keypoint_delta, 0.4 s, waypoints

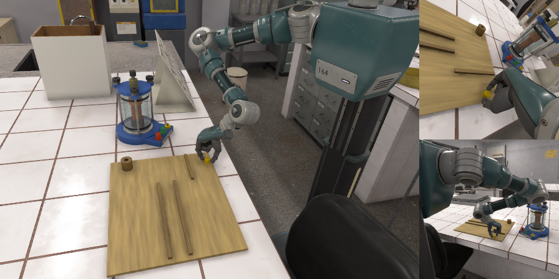R 20 614 816, 0 100 1, -94 0 34, 11, tips 15 29 124, 15 66 125, 6 44 74, -10 40 66, -22 39 59. Base. Camera 644, 2 55 84, 100 -4 0

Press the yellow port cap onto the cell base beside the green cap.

R500500500493500503509500498t500506500i500493500m500499499r500500499l500500500 B500500500
